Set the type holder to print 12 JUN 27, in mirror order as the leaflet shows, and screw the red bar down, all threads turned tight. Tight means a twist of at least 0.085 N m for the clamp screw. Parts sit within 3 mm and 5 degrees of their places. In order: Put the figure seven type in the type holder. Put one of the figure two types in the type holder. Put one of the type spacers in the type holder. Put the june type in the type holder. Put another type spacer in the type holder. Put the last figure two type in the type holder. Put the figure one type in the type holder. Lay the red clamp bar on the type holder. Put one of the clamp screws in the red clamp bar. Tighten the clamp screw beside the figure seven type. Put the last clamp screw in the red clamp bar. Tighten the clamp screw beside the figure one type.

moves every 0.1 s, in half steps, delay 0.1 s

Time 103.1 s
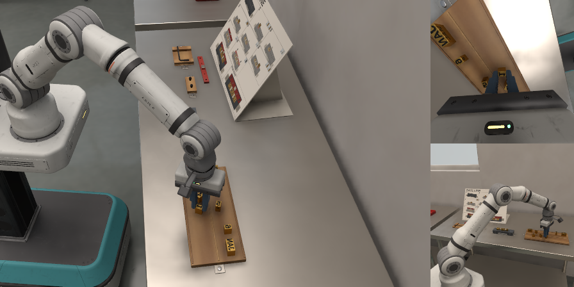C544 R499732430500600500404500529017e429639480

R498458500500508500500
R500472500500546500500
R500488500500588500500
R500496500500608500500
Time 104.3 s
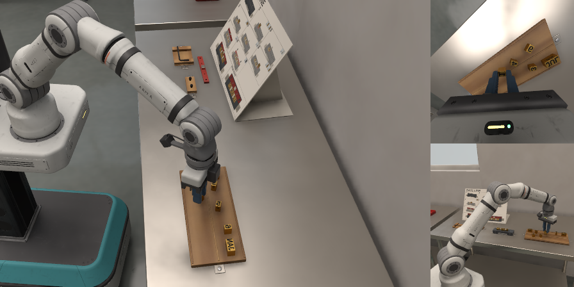C544 R499723431500600500540500592017e427637482

R492488561500526500500
R491490577500532500500
R491494583500536500500
R490498585500536500500
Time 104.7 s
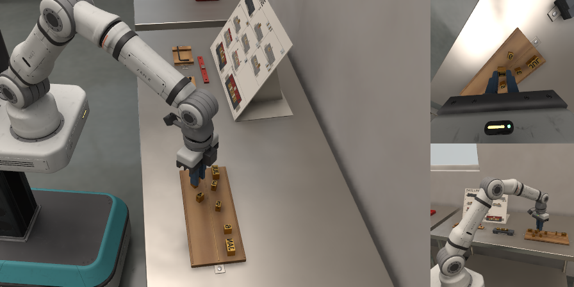C544 R497721444500600500559500581017e423631489

R490498585500536500500
R490498585500538500500
R492498585502538500500
R492498585502536500500
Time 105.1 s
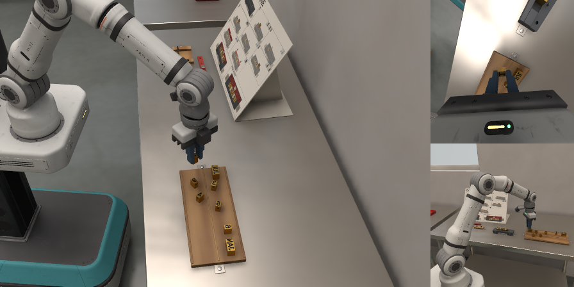C544 R495721462500600499579501561017e419625498

R489498583500536500500
R490498585500536500500
R492498585502536500500
R491500581502536500500
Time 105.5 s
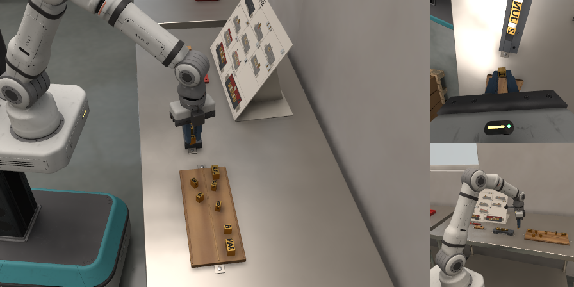C544 R493721481500600499592500538017e415620507

R491504575500534500500
R494512557500526500500
R496516534502518500500
R497516514502510500500
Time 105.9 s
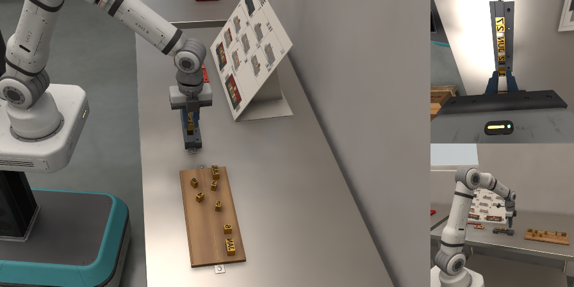C544 R492722495500600499599500517017e412618513

R498510504
R500506500
hold
R500500500
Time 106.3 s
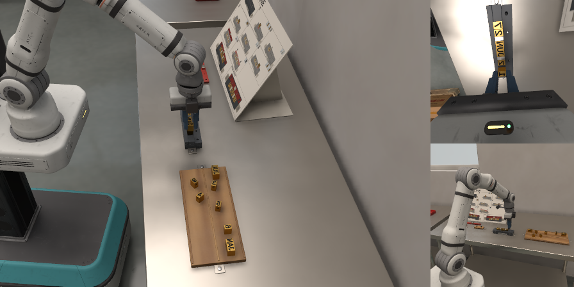C544 R491725496500600500599500514017e413619513

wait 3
R500506500
R500514500
R500518502
R500516504
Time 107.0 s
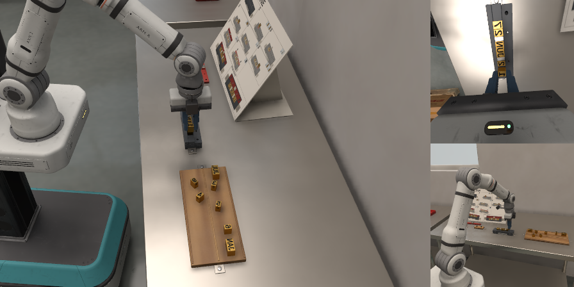C544 R491726496500600500599500514017e414619513

R500514502
R498514500
R498512500
R498510500
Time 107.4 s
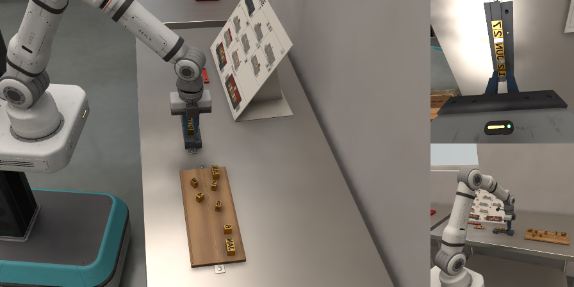C544 R491729496500600500599500514017e415620513

R498506500
R498504500
R498504500
R498504500
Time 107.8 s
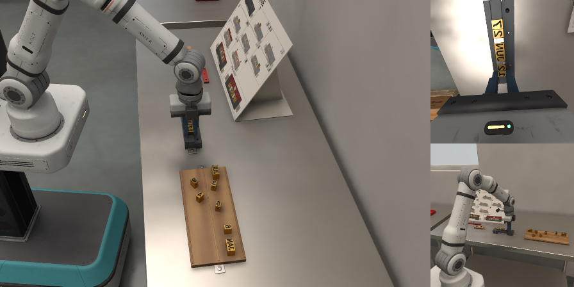C544 R491731496500600500599500514017e416620513

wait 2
R500504500500500500510
R500504500500500500509
hold
R500502500
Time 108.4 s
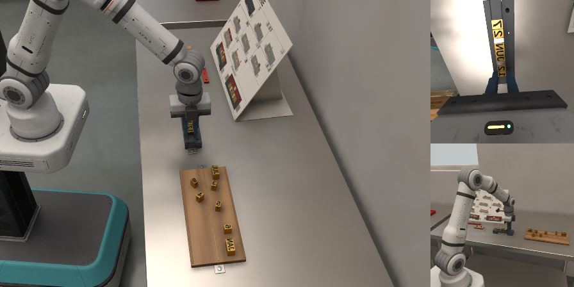C544 R491732496500600500599500514021e416620513

R498492500
R500480500
R503472510500494498500
R504468526500484496500
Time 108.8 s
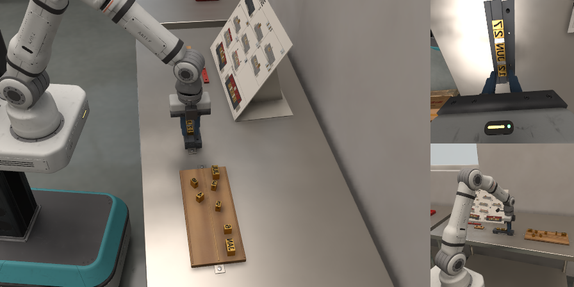C544 R491729496500600500599500515026e414619513

R505474546499474492500
R506484562501468490500
R507494570501464488500
R509496572499464488500
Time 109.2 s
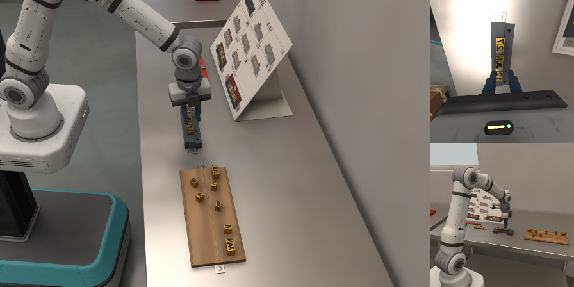C544 R492725507506600501594494534026e410617518

R507498572499466488500
R507498572497466488500
R509498572497466488500
R509498572497466488500
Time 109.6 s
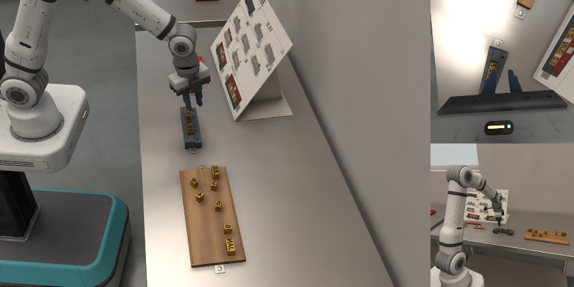C544 R494724522515599502581487557026e407615523

R509500572497466488500
R507498572495466486500
R507498572495466486500
R507498572493466488500
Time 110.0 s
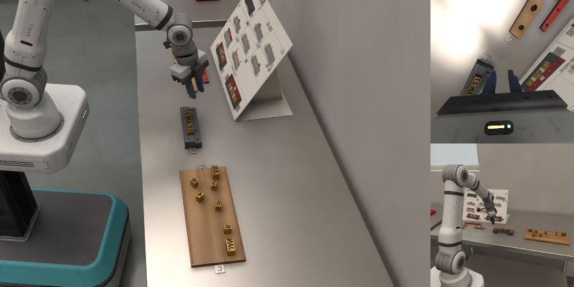C544 R496724538524597503563482576026e405615527

R509498572493466488500
R509498572493466486500
R509498572493466486500
R509498572491468487500
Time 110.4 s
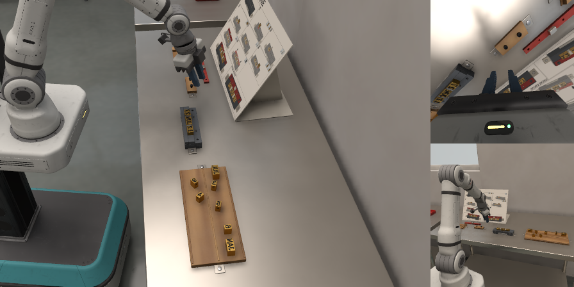C544 R497724551530595505543482589026e405615531

R509498572491468487500
R507496572489468487500
R507498572489468487500
R507498572489468487500
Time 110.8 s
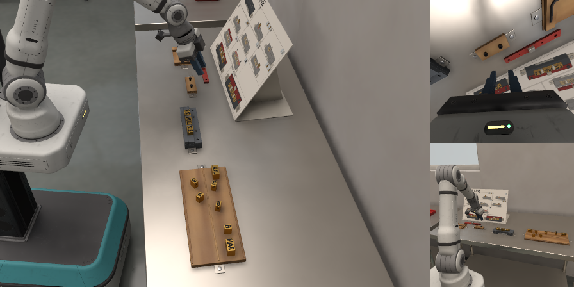C544 R499723567538592506518486597026e405616536

R509500570487468487500
R509500570487468487500
R506508560489472487500
R505514542491480489500
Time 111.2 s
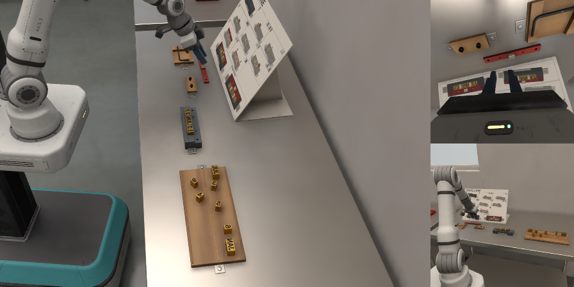C544 R500724582545589507494495600026e406617543

R502516524494488494500
R501512510498494498500
R500506502
R500504498
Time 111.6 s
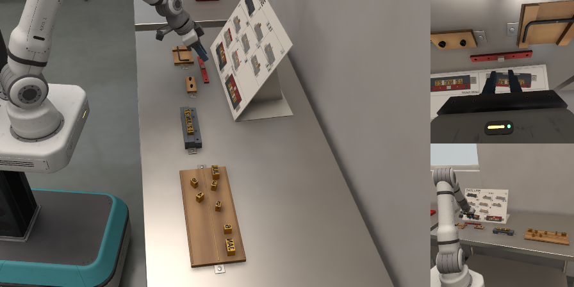C544 R501727588549587508483500599026e408619546

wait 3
R500500500
hold
hold
R500512500
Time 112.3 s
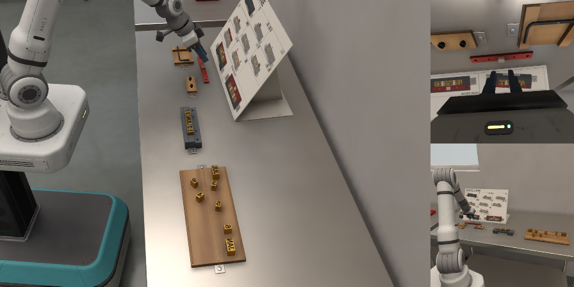C544 R501727588549587508483500599026e409619546

R500524500
R500534500
R500536498
R500528498
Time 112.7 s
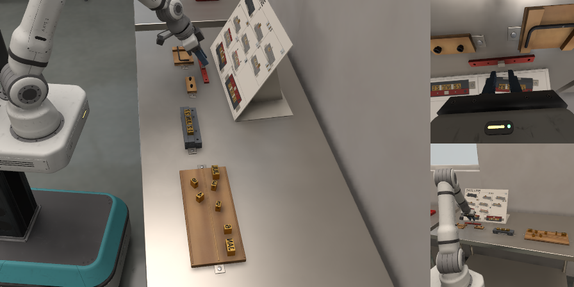C544 R501733588549587508483500599026e412621548

R500518500
R500508500
R498504500
hold
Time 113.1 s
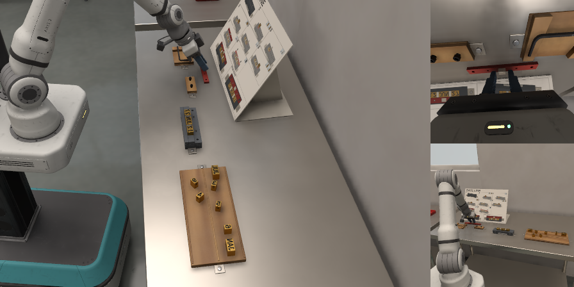C544 R501736588549587508483500599026e413622549

R500500500
hold
R500500500500500500474
hold
hold
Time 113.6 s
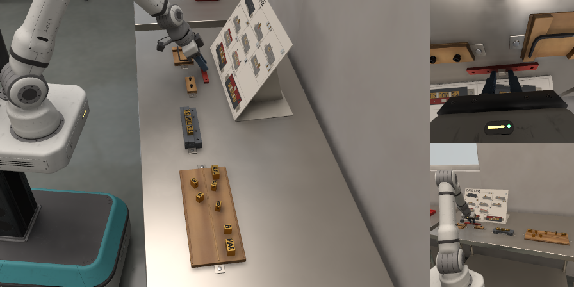C544 R501736588549587508483500599023e413622549

hold
hold
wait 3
R500490500
R500480500
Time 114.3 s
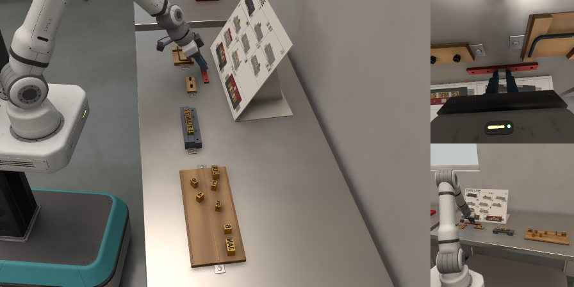C544 R501736588549587508483500599015e413622549

R500468500
R500460498
R499450486
R498446470
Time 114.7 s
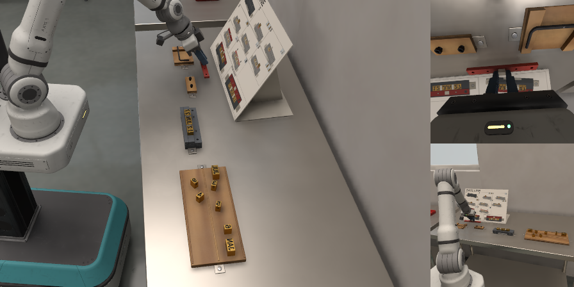C544 R501729588549587508483500599015e410620547

R494456440
R493474416
R494488402500502500500
R493494400
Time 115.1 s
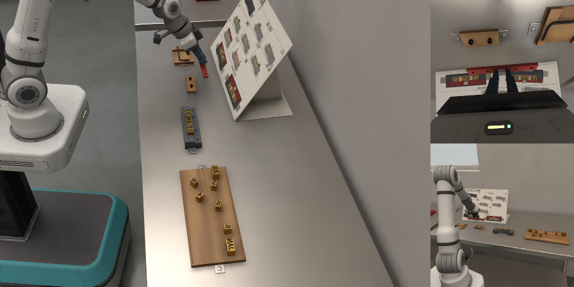C544 R500722571549587509483500599015e402615537

R493496398
R491496398
R491496398498502500500
R493496400
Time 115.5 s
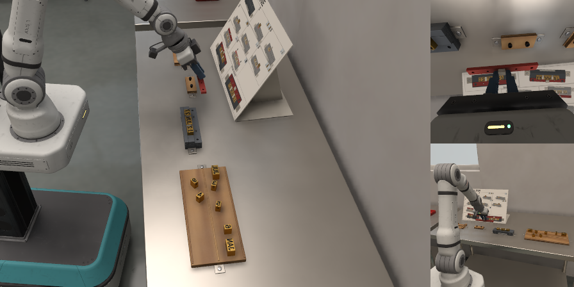C544 R499721552549587508484500599015e399613531

R493496400500502500500
R491498398
R493496398
R493498400498502500500
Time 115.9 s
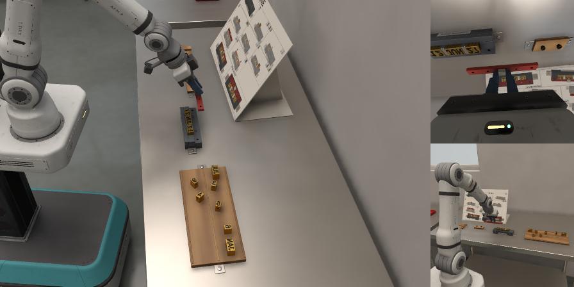C544 R497720528550587508485499599015e395611523

R494502410
R493504422
R494510444
R498516466
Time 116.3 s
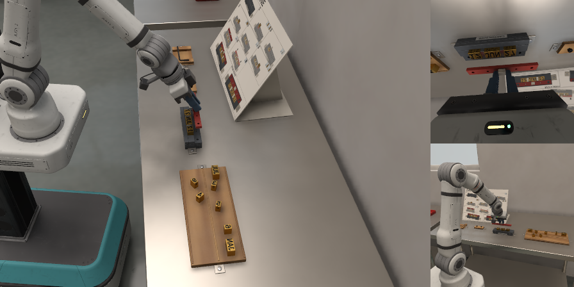C544 R496721512550587507486500599015e395611519

R499516486
R500510496
R498504500
hold
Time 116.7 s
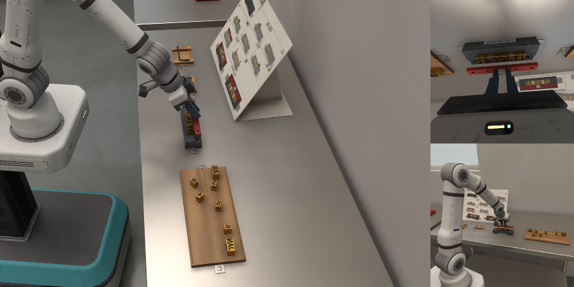C544 R496724509549587507486500599015e397612518

R500500502
hold
hold
hold
R500506500
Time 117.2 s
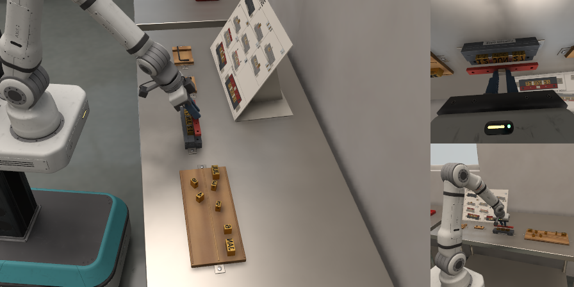C544 R496724510549587507486500599015e398612518

R502512498
R502516498
R498514500
R498512500
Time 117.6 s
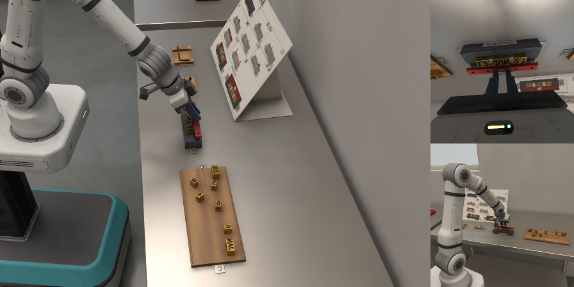C544 R496727509549587507486500599015e400613517

R498510500
R498508500
R500506502
R500506500
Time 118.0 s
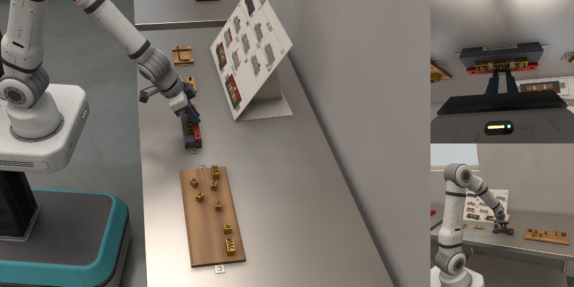C544 R496729509549587507486500599015e401613517

R500504500
R500504500
hold
hold
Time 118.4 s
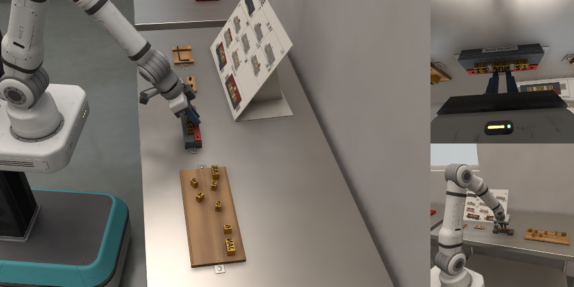C544 R496730509549587507486500599015e402614517

R500502500500500500510
hold
hold
hold
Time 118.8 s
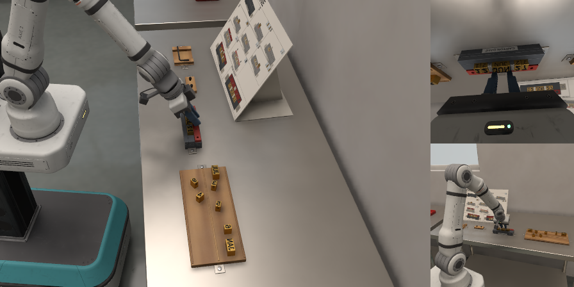C544 R496731509550587507486500599025e402614517

R500500500500500500495
R500488500
R500476500496494500500
R500478500476460498500
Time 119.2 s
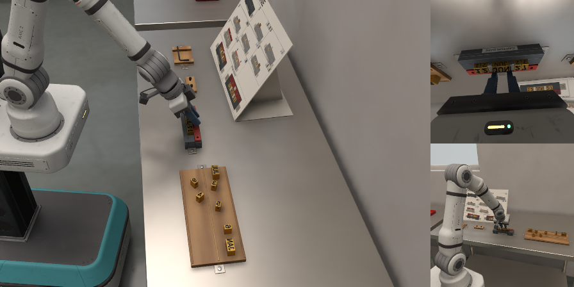C544 R496729509550587507486500599020e400613517

R500490500456424495500
R502496500447406491500
R500496500445404492500
R500496500443404492500
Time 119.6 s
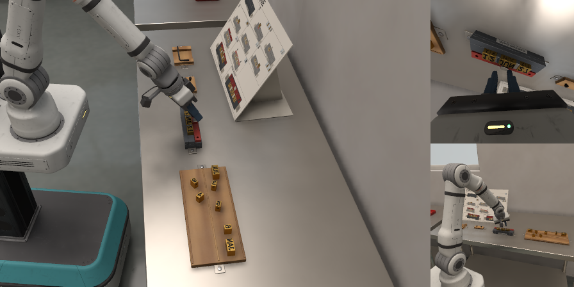C544 R496727509550586507438530572020e399613517

R500498500443402494500
R498498498443402494500
R500496500447408493500
R499490510466438498500
